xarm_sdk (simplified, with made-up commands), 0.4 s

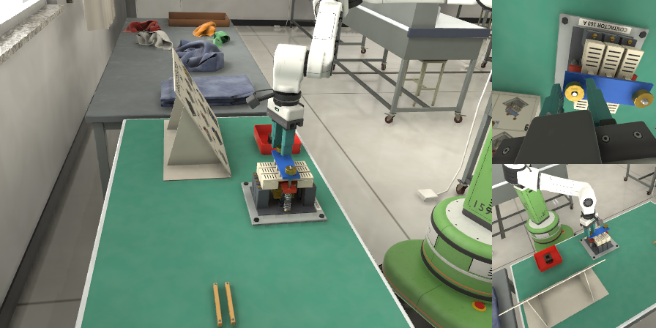R 815 -160 139, 0 0 -100, 3 100 0, 35. Base. Camera 1410 636 639, -46 -74 -49, -86 50 4
arm.set_servo_cartesian([815.2, -159.6, 138.6, -179.9, 0.0, 178.2])
arm.set_gripper_position(320)
base.move(0.0, 0.0, 0.0)

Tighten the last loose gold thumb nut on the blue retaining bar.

arm.set_servo_cartesian([815.0, -159.1, 138.6, -179.9, 0.0, 200.6])
arm.set_gripper_position(4)
base.move(-0.1, 0.1, 0.0)
